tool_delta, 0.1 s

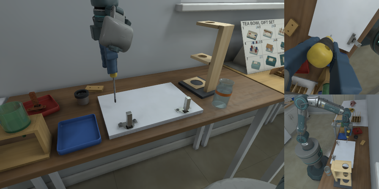R -99 202 477, 0 100 1, 49 1 -87, 30. Base. Camera 378, 0 53 85, 100 -1 0

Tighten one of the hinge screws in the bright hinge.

R486539498500499470491 B500500500
